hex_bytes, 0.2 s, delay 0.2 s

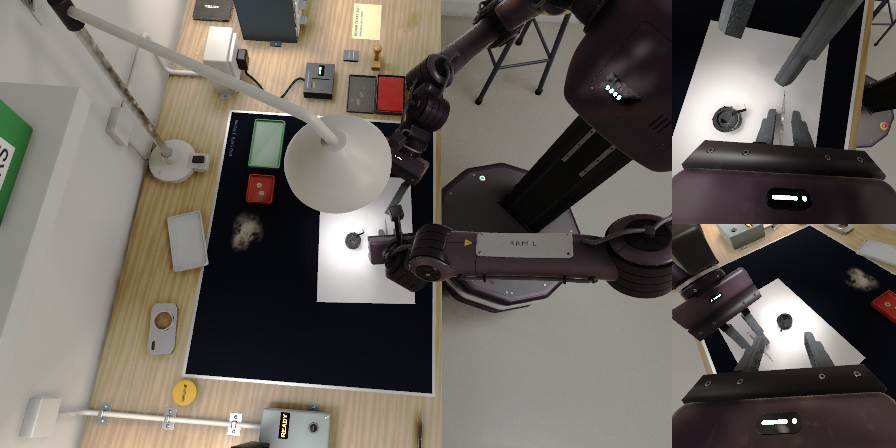R 89 888 371, -44 64 -63, -82 1 57, 58. L 121 953 317, -5 82 57, 100 0 8, 22. Camera 1754, 0 94 34, 100 0 0

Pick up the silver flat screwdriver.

80080080080080080079F7F5804814800800800CD3
